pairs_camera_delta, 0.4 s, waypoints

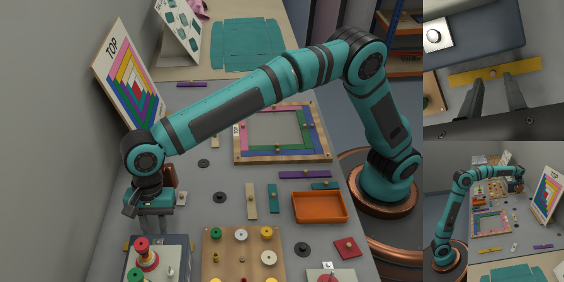R -136 223 834, 5 89 46, -100 2 8, 30. Camera 767, -6 -74 -67

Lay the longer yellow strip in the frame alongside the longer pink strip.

position x=+3 y=+25 z=+13
